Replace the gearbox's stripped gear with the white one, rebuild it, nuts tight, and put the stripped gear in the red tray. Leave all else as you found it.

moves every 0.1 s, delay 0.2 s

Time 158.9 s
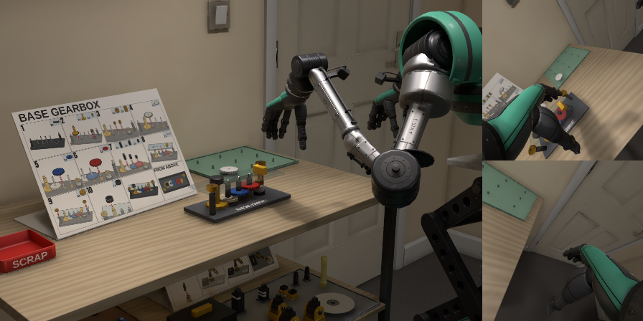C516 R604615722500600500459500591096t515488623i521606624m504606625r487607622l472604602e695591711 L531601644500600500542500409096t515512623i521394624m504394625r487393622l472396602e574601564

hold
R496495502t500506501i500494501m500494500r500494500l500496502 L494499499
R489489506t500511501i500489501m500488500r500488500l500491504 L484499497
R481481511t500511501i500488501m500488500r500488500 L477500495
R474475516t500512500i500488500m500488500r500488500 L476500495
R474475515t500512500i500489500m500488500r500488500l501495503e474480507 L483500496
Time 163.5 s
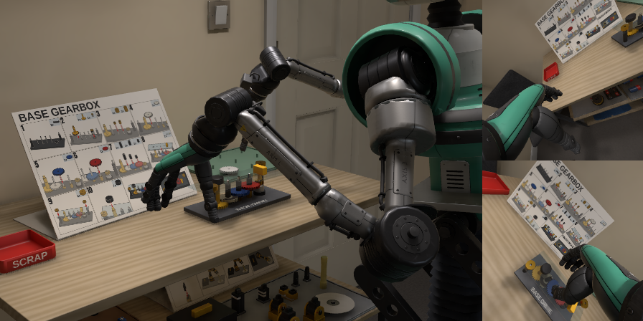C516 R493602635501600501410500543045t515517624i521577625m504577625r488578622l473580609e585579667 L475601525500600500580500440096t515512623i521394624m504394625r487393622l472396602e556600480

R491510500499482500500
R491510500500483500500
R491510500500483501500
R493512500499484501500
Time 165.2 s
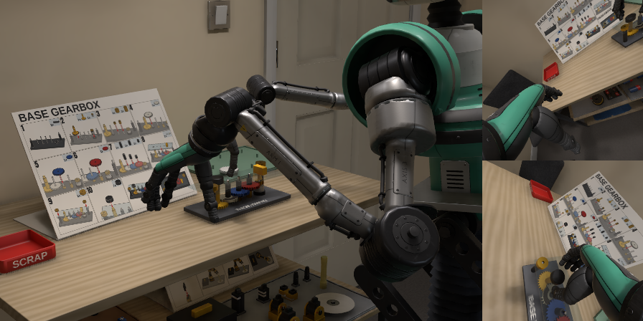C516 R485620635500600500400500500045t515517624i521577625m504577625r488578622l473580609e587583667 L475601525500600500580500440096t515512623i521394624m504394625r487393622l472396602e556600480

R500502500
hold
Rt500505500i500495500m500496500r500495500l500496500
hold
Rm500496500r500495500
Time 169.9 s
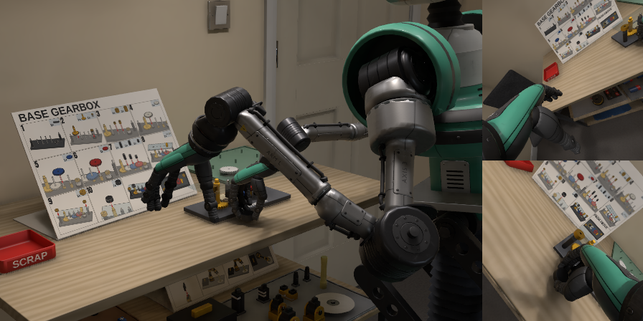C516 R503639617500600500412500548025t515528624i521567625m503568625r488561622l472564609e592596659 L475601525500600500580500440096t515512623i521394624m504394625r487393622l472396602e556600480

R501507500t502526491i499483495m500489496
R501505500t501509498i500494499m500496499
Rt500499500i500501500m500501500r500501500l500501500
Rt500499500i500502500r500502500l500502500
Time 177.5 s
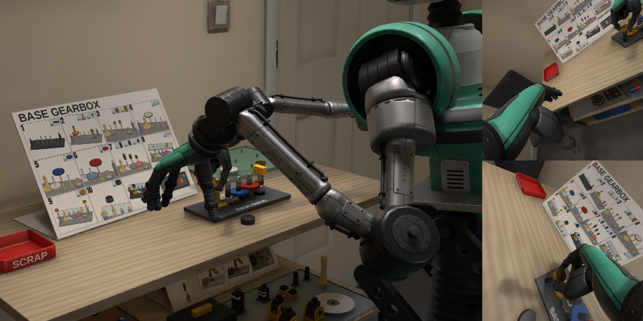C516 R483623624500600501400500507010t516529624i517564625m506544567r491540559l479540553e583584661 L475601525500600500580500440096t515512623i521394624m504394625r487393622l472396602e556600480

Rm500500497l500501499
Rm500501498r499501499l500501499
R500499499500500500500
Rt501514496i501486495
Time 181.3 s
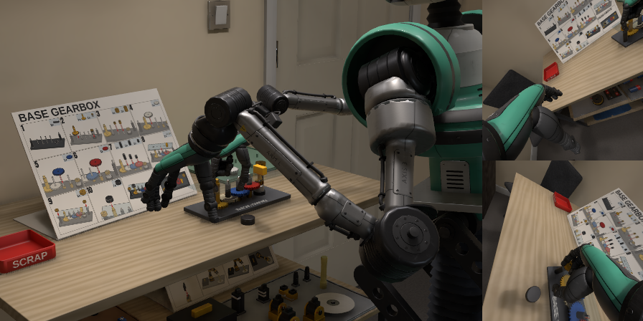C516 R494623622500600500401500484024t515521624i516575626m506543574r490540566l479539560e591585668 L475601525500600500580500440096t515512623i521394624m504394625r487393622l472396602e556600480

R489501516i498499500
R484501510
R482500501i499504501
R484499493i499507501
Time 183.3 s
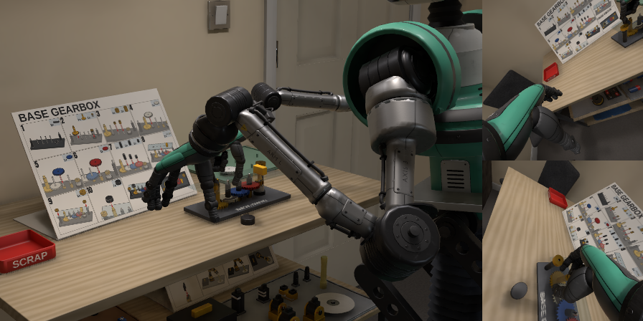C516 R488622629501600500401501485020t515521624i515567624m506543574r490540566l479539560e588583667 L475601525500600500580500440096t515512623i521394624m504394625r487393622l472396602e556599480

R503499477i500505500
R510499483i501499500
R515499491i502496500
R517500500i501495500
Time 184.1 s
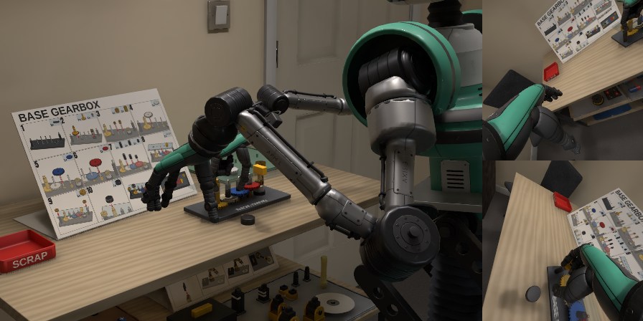C516 R494622622500600500401500484024t515521624i516575626m506543574r490540566l479539560e591585668 L475601525500600500580500440096t515512623i521394624m504394625r487393622l472396602e556599480

R489500517
R484501510
R482500500i498504501
R484500492i498508501
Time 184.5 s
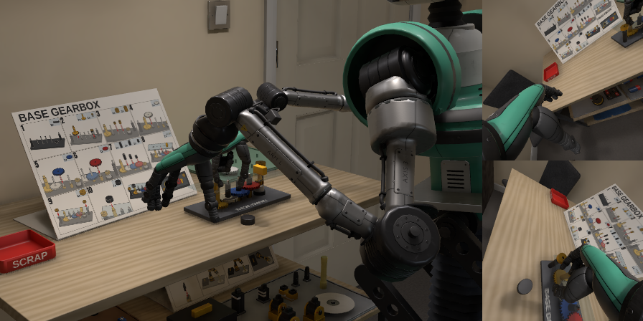C516 R491622629500600500401500485019t515521624i516566624m506543574r490540566l479539560e591583669 L475601525500600500580500440096t515512623i521394624m504394625r487393622l472396602e556599480

R487500485i498511502
R494500479i499511501
R502499476i500506501
R510499482
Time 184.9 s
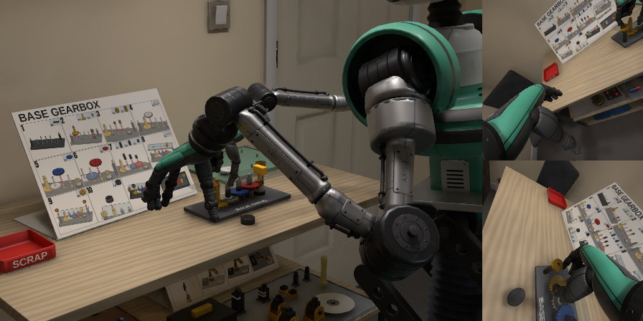C516 R486623624501600500401501485026t515521624i513580626m506543574r490540566l479539560e586583665 L475601525501600500580500440096t515512623i521394624m504394625r487393622l472396602e556599480

R516498490i502496500
R517499500i501495500
R515500508i501495499
R511501513i500494499
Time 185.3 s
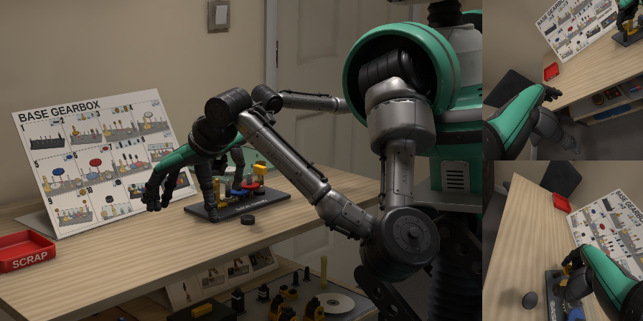C516 R491622620500600500401500485026t515521624i515579626m506543574r490540566l479539560e588585666 L475601525500600500580500440096t515512623i521394624m504394625r487393622l472396602e556599480

R504500518i499494499
R497500520i498496500
R489500517
R484500510i498503501
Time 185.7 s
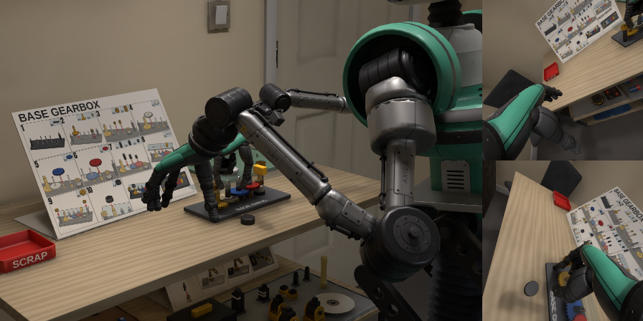C516 R494622626500600500401500484021t515521624i516569625m506543574r490540566l479539560e592585669 L475601525500600500580500440096t515512623i521394624m504394625r487393622l472396602e556599480

R482500502i499505501
R484500493i499508501
R489500485i499510501
R495500482i499510501
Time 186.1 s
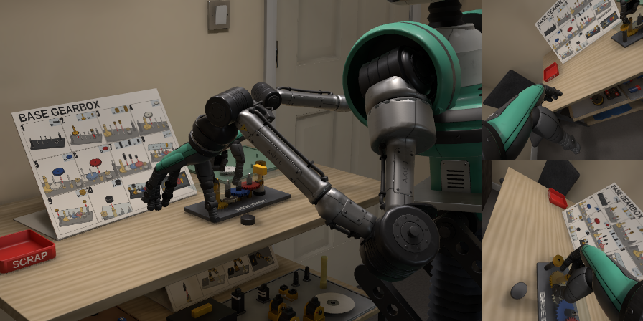C516 R488622629501600500401501485019t515521624i515567625m506543574r490540566l479539560e588583667 L475601525500600500580500440096t515512623i521394624m504394625r487393622l472396602e556599480

R499499484i500506500
Ri502499500
R501499497i502496500
Ri502494500
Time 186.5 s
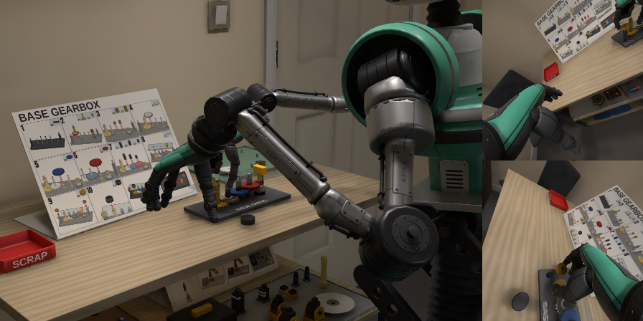C516 R486622624501600500401501485026t515521624i513581626m506543574r490540566l479539560e586584665 L475601525501600500580500440096t515512623i521394624m504394625r487393622l472396602e556599480

R500500499i502492499
Ri502490499
R503499494i502489499
R507499488i501489499e500499501
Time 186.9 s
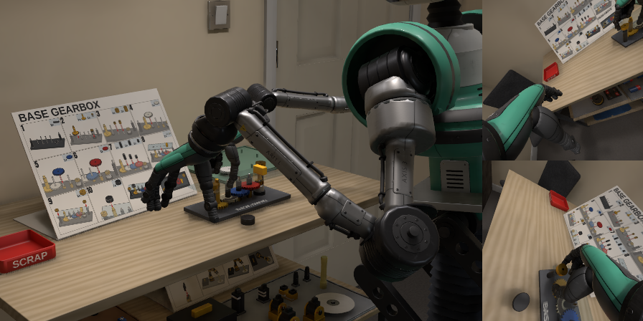C516 R486622624500600500401500485026t515521624i515580626m506543574r490540566l479539560e586584665 L475601525501600500580500440096t515512623i521394624m504394625r487393622l472396602e556599480

R512499488i501488499
R516499495i501487499
R517500504
R515500511i500492499
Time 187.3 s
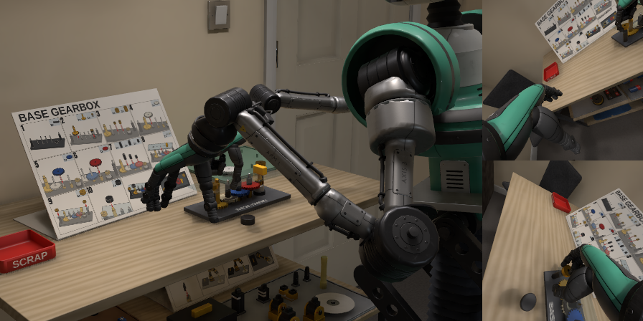C516 R491622621500600500401500485021t515521624i516570625m506543574r490540566l479539560e587584666 L475601525501600500580500440096t515512623i521394624m504394625r487393622l472396602e556600480

R508500514i499502500
R501500516i499506500
R493499514i499507501
R487499512
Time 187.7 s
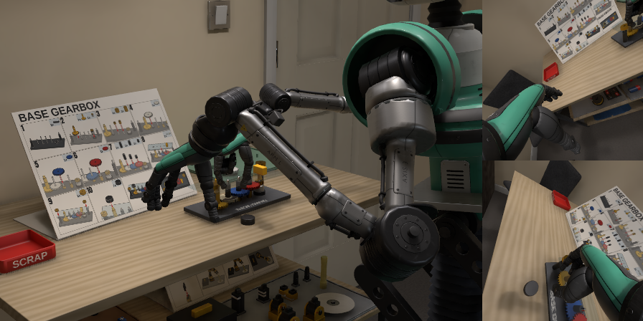C516 R494622626500600500401500485020t515521624i516568624m506543574r490540566l479539560e592584669 L475601525500600500580500440096t515512623i521394624m504394625r487393622l472396602e556600480

R483500505i499507501
R482500497i499509501
R485500488i499510501
R490500481i499511501
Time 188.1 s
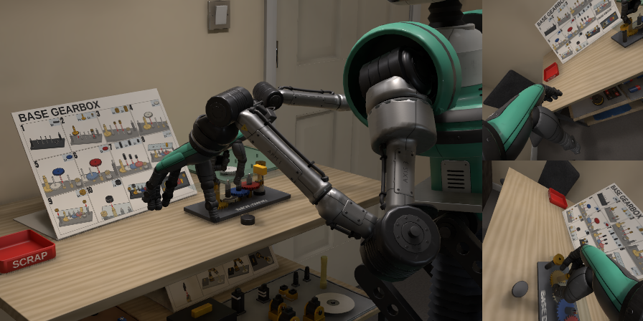C516 R488622629501600500401501485021t515521624i515569625m506543574r490540566l479539560e589583668 L475601525500600500580500440096t515512623i521394624m504394625r487393622l472396602e556600480

R499500478
R507500481i501500500
R513499489i501498500
R516499496i501496500
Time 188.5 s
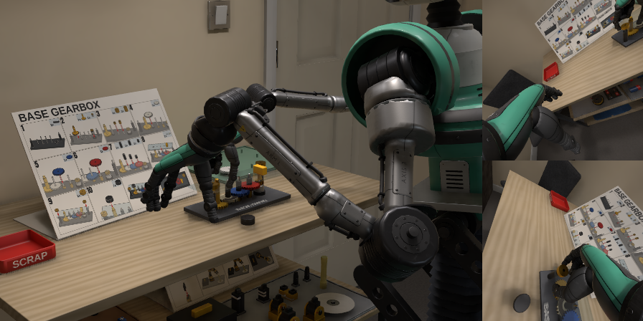C516 R488622621500600500401500485026t515521624i514579626m506543574r490540566l479539560e586584665 L475601525500600500580500440096t515512623i521394624m504394625r487393622l472396602e556600480

R516499504i500495500
R513500510i500494500
R507500516
R501500518i499498500e506495509
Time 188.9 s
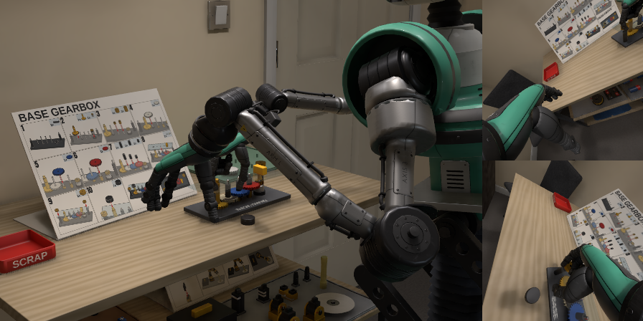C516 R494622623500600500401500484022t515521624i516572626m506543574r490540566l479539560e590585668 L475601525500600500580500440096t515512623i521394624m504394625r487393622l472396602e556600480

R493500516i499500500
R487500512i499502500
R483500503i499503500
R483500496i499506500
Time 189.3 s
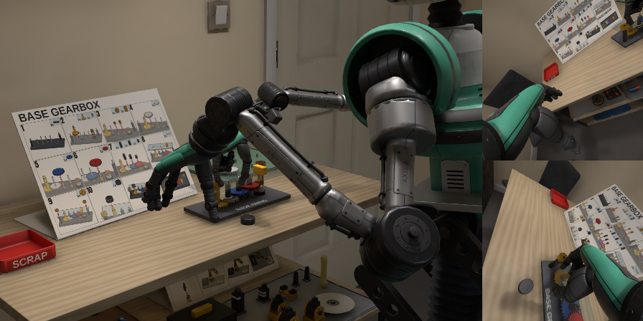C516 R491622629500600500401500485020t515521624i515569625m506543574r490540566l479539560e591583670 L475601525500600500580500440096t515512623i521394624m504394625r487393622l472396602e556600480

R487499488i500506500
R493499483
R493500484
R489500490
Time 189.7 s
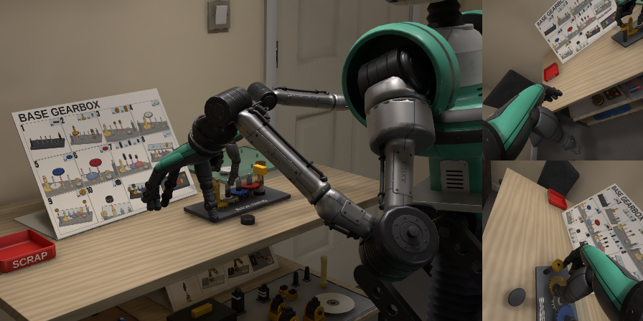C516 R486622625501600500401500485025t515521624i514578625m506543574r490540566l479539560e586583666 L475601525500600500580500440096t515512623i521394624m504394625r487393622l472396602e556600480

R489500496i501496500
hold
hold
Rt500501500
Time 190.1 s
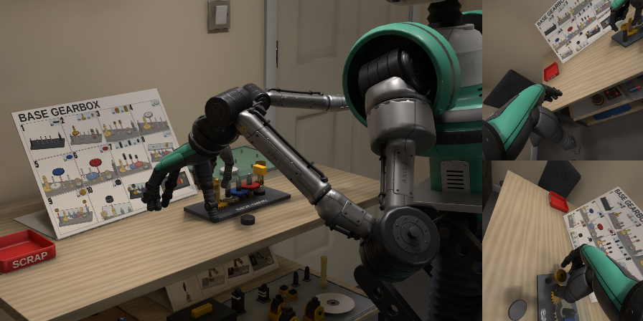C516 R483622623501600500401501485023t515521624i515574625m506543574r490540566l479539560e583582663 L475601525500600500580500440096t515512623i521394624m504394625r487393622l472396602e556600480

Rt500504500i500496500
hold
Rt500504500i500496500
Rt500504500i500496500
Ri500496500
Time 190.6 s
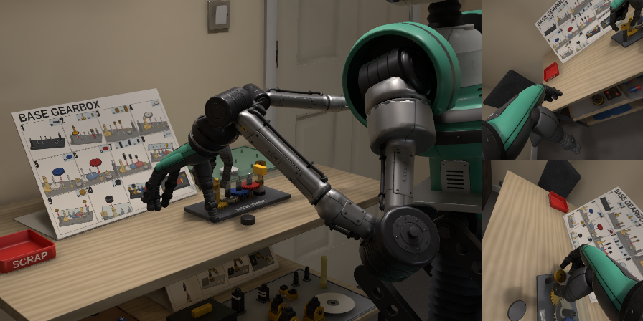C516 R483622623500600500401500485018t515524624i515570625m506543574r490540566l479539560e583582663 L475601525500600500580500440096t515512623i521394624m504394625r487393622l472396602e556600480

Rt500504500i500496500
Rt500504500i500496500
Rt500499500i500496500
Rt500502499i500498499
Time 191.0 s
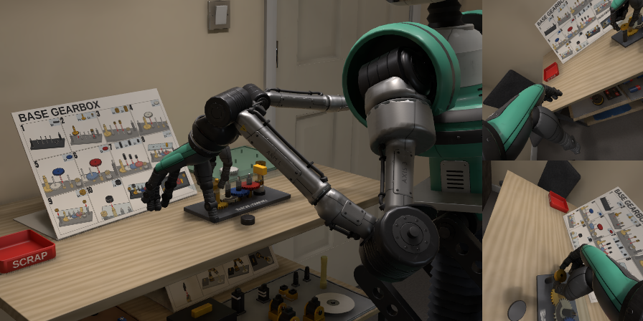C516 R483622623500600500401500485013t515527624i516567625m506543574r490540566l479539560e583582663 L475601525500600500580500440096t515512623i521394624m504394625r487393622l472396602e556600480

Rt501510497i501491497m500500498r500500499l500500498
Rt502519495i502485495m500500497r500500497l501500497
Rt502521494i503482494m500500497
R500497500t501519494m500500497r500500497l501501497
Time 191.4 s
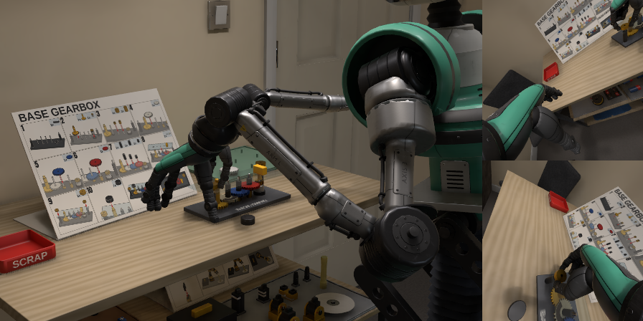C516 R483622623500600500401500485011t515528624i516565625m507544572r490540565l479539558e583582663 L475601525500600500580500440096t515512623i521394624m504394625r487393622l472396602e556600480

R500494500m500500497r500500497
R500493500i502482494m500500497l500500498
Rm500500497r500500497l500500498
hold
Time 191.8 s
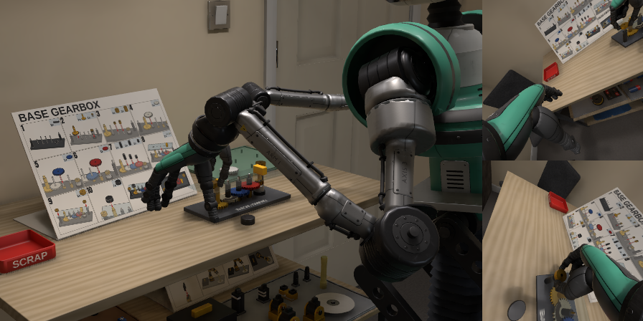C516 R483620623500600500401500485010t515529624i516565625m507544568r490540561l479540555e583582663 L475601525500600500580500440096t515512623i521394624m504394625r487393622l472396602e556600480

R500500500m500500497r500501497l500501498
hold
R499493499500502500500t502518494m500500497l500501498
R498485497500504500500m500501498r499501498
R494485492500510500500
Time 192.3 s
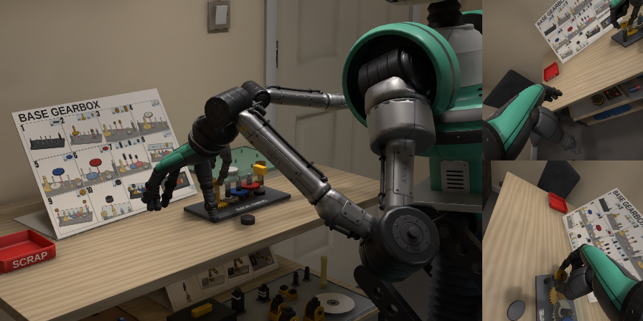C516 R482620623501600500401501486010t515530624i516565625m507544565r491541558l479541552e582581663 L475601525500600500580500440096t515512623i521394624m504394625r487393622l472396602e556600480

R491493488500516500500
R489498486501520500500
R489499486501520500500t502518495m500501499r500502499l500501499
R489499486500520500500
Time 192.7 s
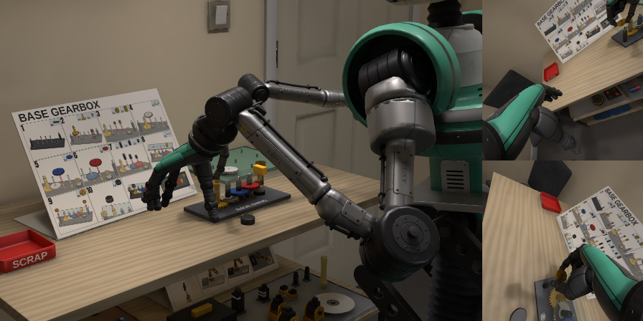C516 R480616620500600499400500502010t515530624i516565625m507545563r490542556l478541551e577580658 L475601525500600500580500440096t515512623i521394624m504394625r487393622l472396602e556600480

R490500487500520500500e483491480
R491502488501521500500e483484484
R492505490501520500500e483480485
R493514490500515500500e486483486
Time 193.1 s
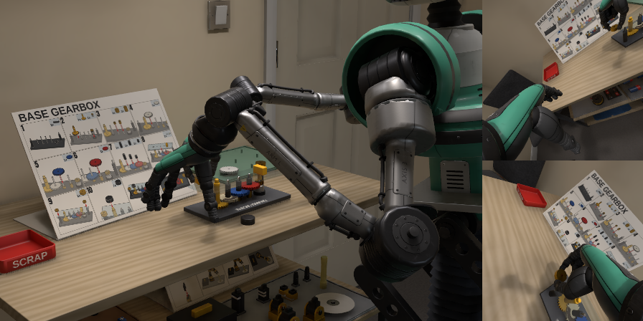C516 R475616615500600500405501530011t515529624i516565625m507546562r490543556l478542550e570577650 L475601525500600500580500440096t515512623i521394624m504394625r487393622l472396602e556600480

R493523491500508500500e490487488
R495532494500503500500e495498490
R498537498e500509491
R501537500e503514492
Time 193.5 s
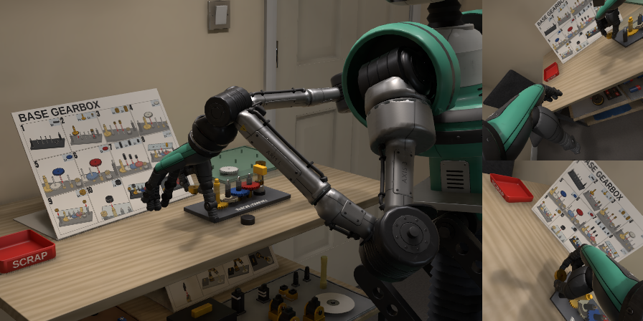C516 R472623611501600500412500547011t515529624i516565625m507546562r490543556l478542550e566572645 L475601525500600500580500440096t515512623i521394624m504394625r487393622l472396602e556600480

R501531500500500501500e503512493
R501520499
R500508500
hold
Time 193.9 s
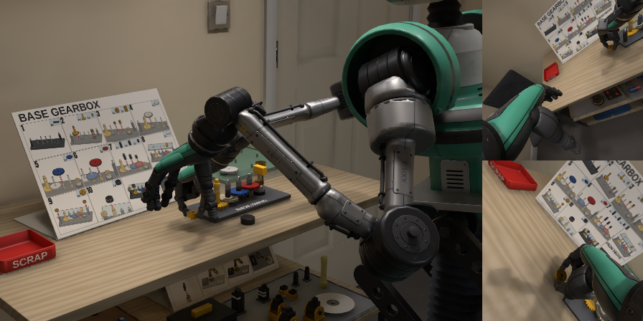C516 R472638611500600500412500548011t515529624i516565625m507546562r490543556l478542550e567577642 L475601525500600500580500440096t515512623i521394624m504394625r487393622l472396602e556599480

hold
hold
hold
R501503500
R501506499
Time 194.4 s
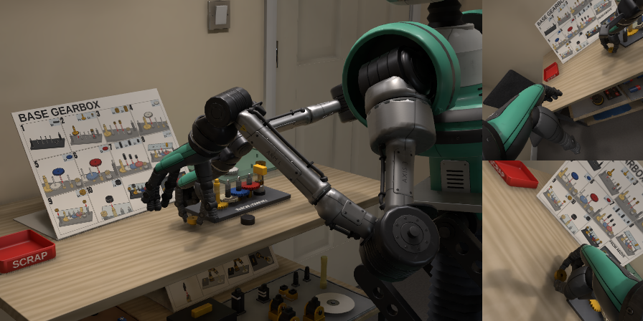C516 R472638611500600500412500548011t515529624i516565625m507546562r490543556l478542550e567577642 L475601525500600500580500440096t515512623i521394624m504394625r487393622l472396602e556599480

R500507499
R500506499t502514496i502486496
Rt500505499i500495499
Rt500499500i500501500
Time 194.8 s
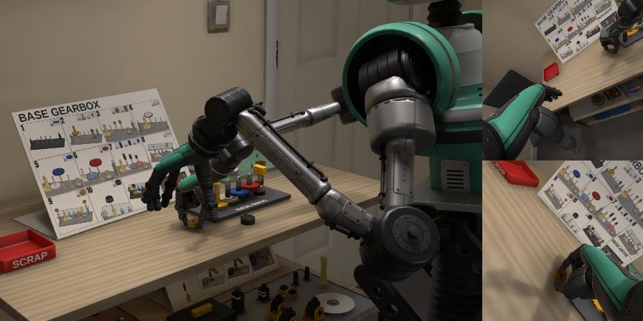C516 R472641610500600500412500548011t515529624i516565625m507546562r490543556l478542550e567578641 L475601525500600500580500440096t515512623i521394624m504394625r487393622l472396602e556599480

R500501500i500501500
Rt500498500i501501500
Rt500498500i500502500
Rt500493500i500506500m500499502r500499501l500499501
Rt500492500i500508500m500498506r500499502l501497503
